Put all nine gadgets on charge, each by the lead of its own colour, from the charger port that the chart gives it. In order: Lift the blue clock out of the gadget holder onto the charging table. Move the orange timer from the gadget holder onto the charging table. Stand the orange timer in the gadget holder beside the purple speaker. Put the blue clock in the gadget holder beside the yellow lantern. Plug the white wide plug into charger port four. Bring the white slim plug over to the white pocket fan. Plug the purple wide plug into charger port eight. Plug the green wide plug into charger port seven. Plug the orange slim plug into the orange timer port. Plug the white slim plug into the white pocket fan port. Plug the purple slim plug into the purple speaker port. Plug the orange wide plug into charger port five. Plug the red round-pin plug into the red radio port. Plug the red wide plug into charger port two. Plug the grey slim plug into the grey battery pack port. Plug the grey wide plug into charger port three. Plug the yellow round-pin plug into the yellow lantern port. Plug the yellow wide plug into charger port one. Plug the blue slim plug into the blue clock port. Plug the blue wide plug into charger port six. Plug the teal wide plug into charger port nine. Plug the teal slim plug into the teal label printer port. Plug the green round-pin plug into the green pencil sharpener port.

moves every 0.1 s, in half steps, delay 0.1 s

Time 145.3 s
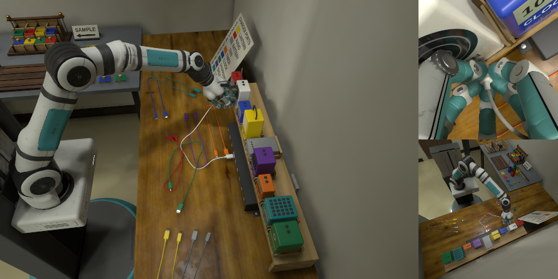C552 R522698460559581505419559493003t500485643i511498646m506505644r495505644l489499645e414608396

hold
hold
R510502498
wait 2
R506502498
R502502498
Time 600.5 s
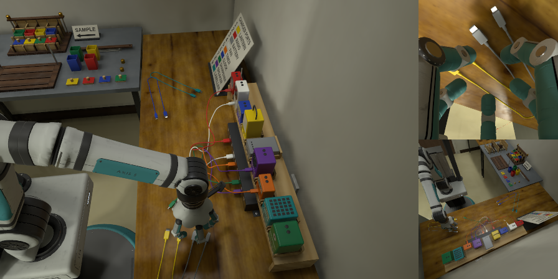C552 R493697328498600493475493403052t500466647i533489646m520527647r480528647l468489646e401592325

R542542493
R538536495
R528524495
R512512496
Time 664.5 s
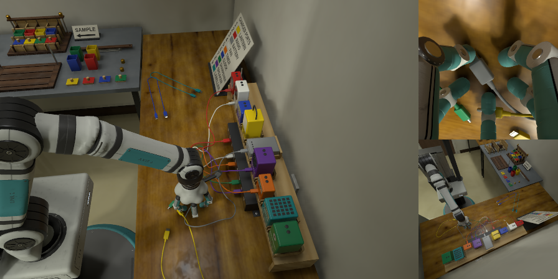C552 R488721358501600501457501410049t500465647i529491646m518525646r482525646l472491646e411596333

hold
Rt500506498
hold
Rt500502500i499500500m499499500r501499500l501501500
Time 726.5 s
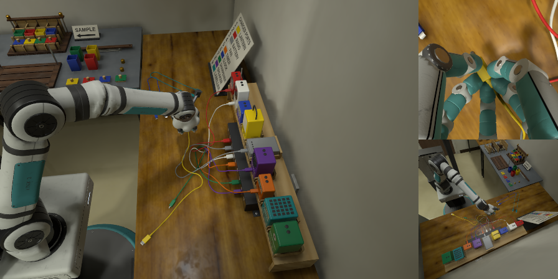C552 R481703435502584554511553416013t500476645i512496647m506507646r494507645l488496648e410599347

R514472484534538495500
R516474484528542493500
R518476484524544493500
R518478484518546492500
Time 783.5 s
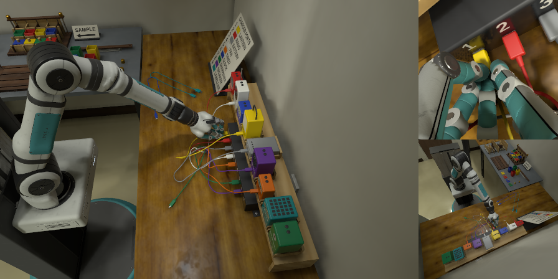C552 R512718435568572516430570484001t500487643i514498653m507504650r497502649l488497652e410601386

hold
hold
hold
hold
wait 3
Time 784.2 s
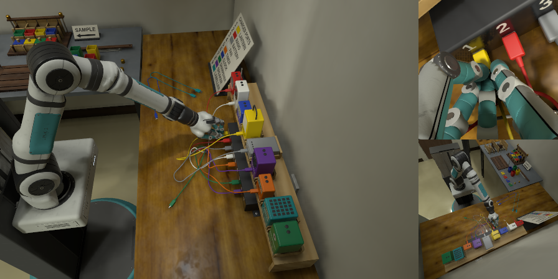C552 R513718435568571516430570484000t500487643i514498653m507504650r497502649l488497652e410601386

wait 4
R506496500
hold
hold
hold
R508496498500500502500
R510496500500500504500
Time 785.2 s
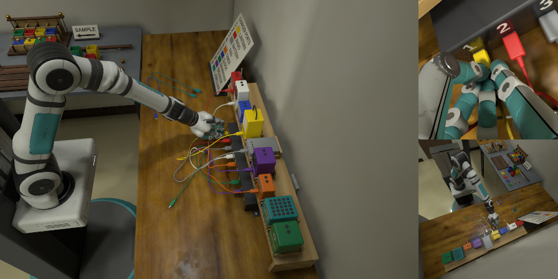C552 R513718435568572516430570484000t500487643i514498653m507504650r497502649l488497652e410601385

R510494500
R510494500500500502500
R510496500
R512498500502500498500l526507486
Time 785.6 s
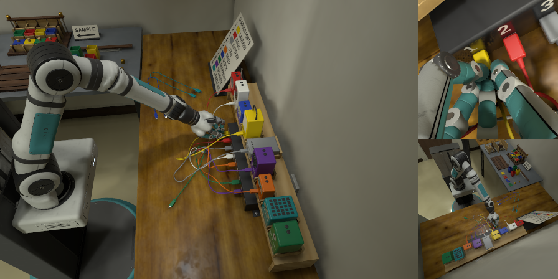C552 R513717436566574516428568483001t500487643i514499653m507504650r497502649l488497652e410601385

hold
hold
hold
R512496500
hold
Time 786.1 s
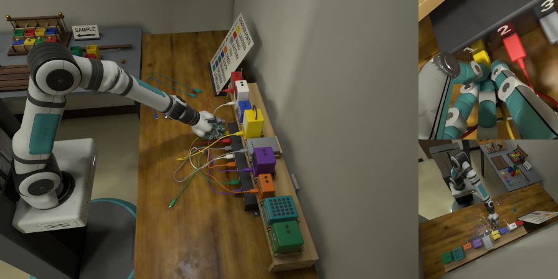C552 R513718436566573516429568484001t500487643i514499653m507504650r496502649l488497653e410601385

hold
hold
hold
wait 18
R514498500
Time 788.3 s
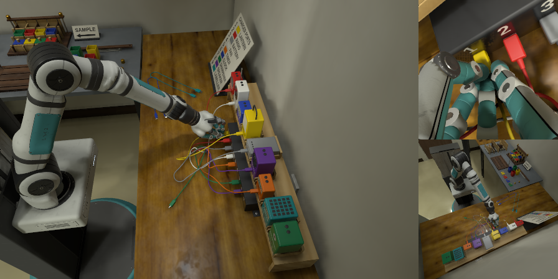C552 R513718436566573516429568484001t500487643i514499653m507504650r496502649l487497653e410601385

hold
hold
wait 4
R506496500
R500496498
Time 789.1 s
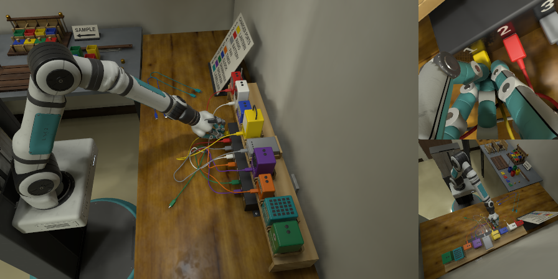C552 R513718435566573516429568484001t500487643i514499653m507504650r496502649l487497653e410601385

R498496498
R496496498l527508486
R496496498
R496496498
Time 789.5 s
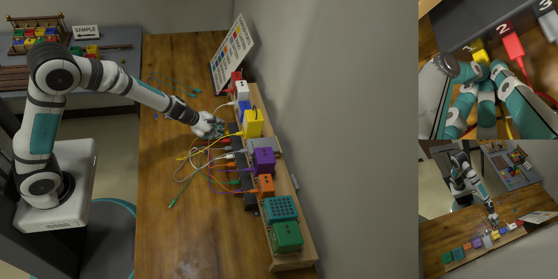C552 R513718435567573516429568484000t500487643i514498653m507503650r496501649l488496653e409601385

hold
hold
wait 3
R500496498
R502496498i473507487m487488491
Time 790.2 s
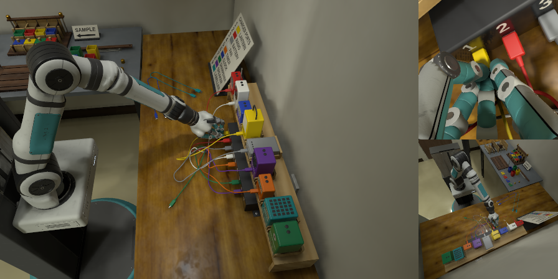C552 R512718435567573516429568484000t500487643i514497653m507503650r496501649l488496653e409601385

Rt500498501i480504491m491494494r507495496l518506491
Rt500494502i495499494m500506497r498507498l503501494
Rt500491503i506495494m508516499r492516498l493498494
Rt500493503i509494494m507514497r490517497l491496494
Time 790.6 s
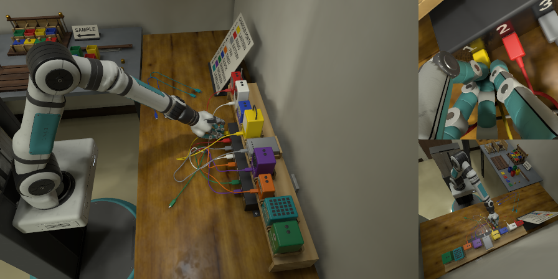C552 R513718435567573516429569484009t500482645i515498651m508509648r494505648l487497651e410601385

Ri509494493m506511498r491518497l490496494
Ri507496497m502504499r492513498l493497498
Ri502499500m501501500l498499500
Rt500498500i501500501m502502500r496507500l498499501
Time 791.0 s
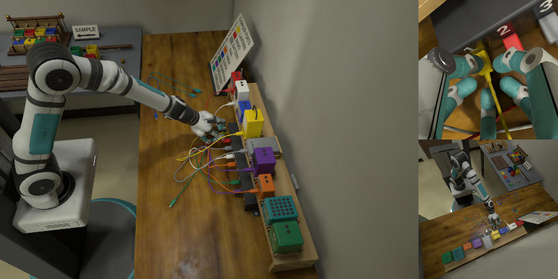C552 R513717435567573516429569484030t500478647i523492645m513518646r485521644l478493645e409601385

R498496500i500501501r497505501l499500501
R498490500t500497500i501500501m503503500r498504502l498500501
R494482498r499502502
R488474496t500497500i502499500m503504501r499502502l497499500
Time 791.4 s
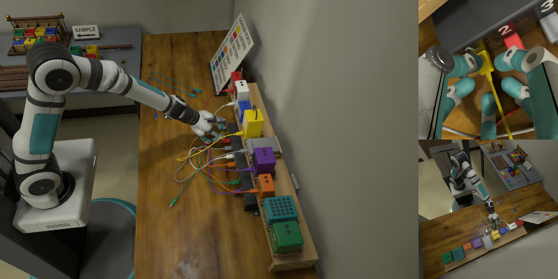C552 R513716436567573516429569484037t500476647i524492646m515520646r482526645l477493646e408600384

R482464496m502502500r499500501
R482458496m500501500r500499501
R488472496r501497500
R494488498r502496500
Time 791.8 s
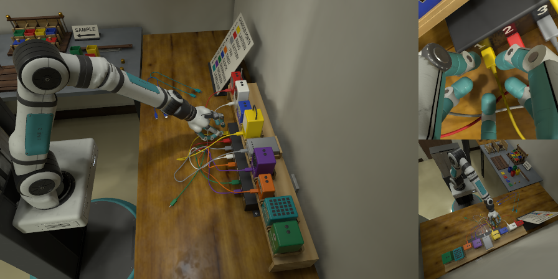C552 R510709435567573516429569484041t500473646i525492646m516522646r482526647l474492646e403597381

hold
hold
R482480500502502500500t500498500i503499500m501501500r500501500l498499500
R460462505508508500500t500494500i506498500m503504500r497504500l495498500
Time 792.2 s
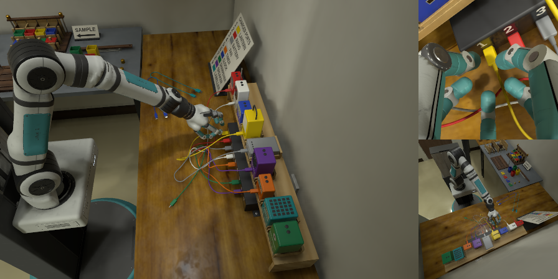C552 R509708435566573516429568484039t500473646i525492646m516522646r484522647l474492646e401596381

R434446512518524504500t500493500i507498500m504505500r497505500l494498500
R417442520528538509500r497504500
R411456532532544517500
R413474540531548523500
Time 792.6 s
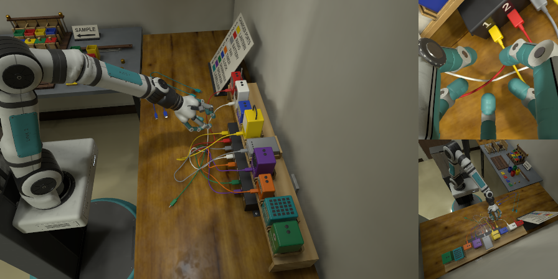C552 R494697439567573514426566510051t500466647i532490646m519527646r481527647l469490646e388592375

R419488542531548527500
R425492542529548529500
R431494540527548533500
R433496540525548535500
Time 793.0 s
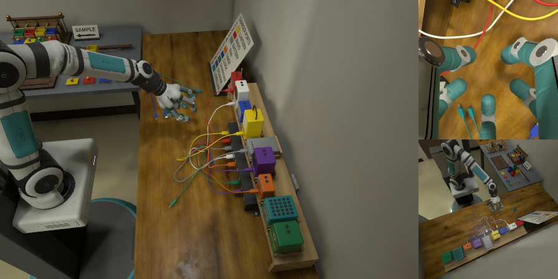C552 R477694448555583510426544550052t500466647i533489646m520527646r480528647l468490646e384591375

R435498538523548537500
R435500540521548539500
R433502540517546542500
R429506542515544544500
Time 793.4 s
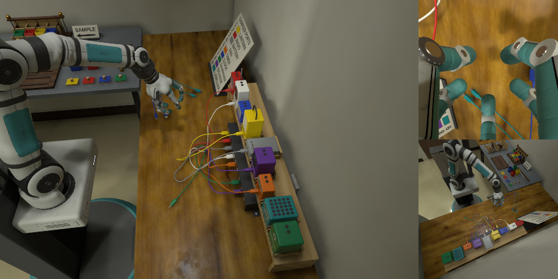C552 R461695457534594508442515580052t500466647i533489646m520527646r480528647l468490646e385592379

R425520544511542546500
R427534544507538546500
R445544533501528536500
R468546517497516524500
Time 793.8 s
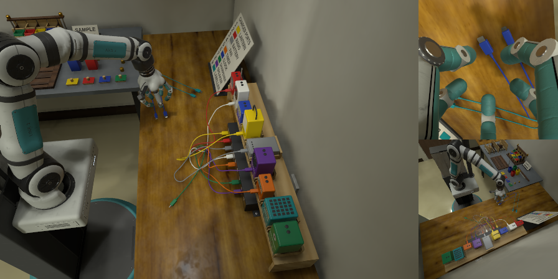C552 R445700466505600508466494594052t500466647i533489646m520527646r480528647l468490646e390595386

R484530506498508512500
hold
hold
hold
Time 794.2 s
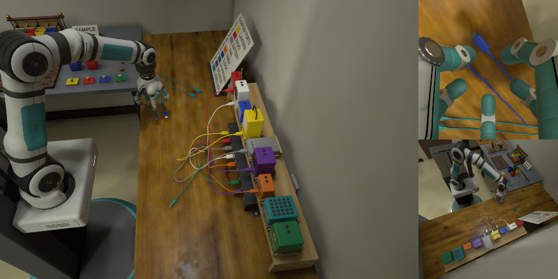C552 R442706468498600506472493596052t500466647i533489646m520527646r480528647l468490646e392596389

R500522496498498496500t500503500i497501500m498497500r502497500l503501500
R500546494496498494500t500505500i494502500m497496500r503496500l504501500
R498548496496498496500r503496500l504501500
R498538496t500505500m497496500r503496500l504501500
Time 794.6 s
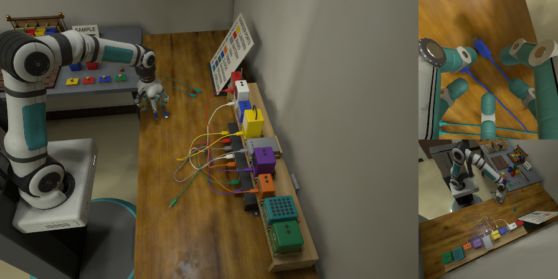C552 R442712467501600504471496596045t500470647i529491646m518525646r482525647l471490646e393597392

R500526498t500505500i496501500m497496500r503496500l504502500
R500518498i496501500l504502500
R498510498t500507497i490503496m494491496r507491495l510503496
R498508498t500501500i499500500m499499500r501499500l501500500
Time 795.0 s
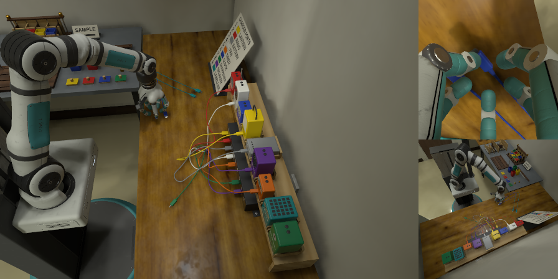C552 R442718467501600504470497595035t500475646i524492646m515521646r485521647l475492646e394598394

R498506498i501500501l500500501
R500506498i503499502
Rt500498501
hold
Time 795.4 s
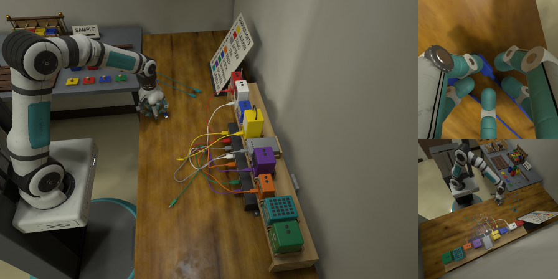C552 R442719467501600504471497595032t500477646i523492646m514520646r486520647l477493647e395599394

Rt500497502
Rt500496502
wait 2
R500504496t500495502
Rt500495503
hold
Rt500495503
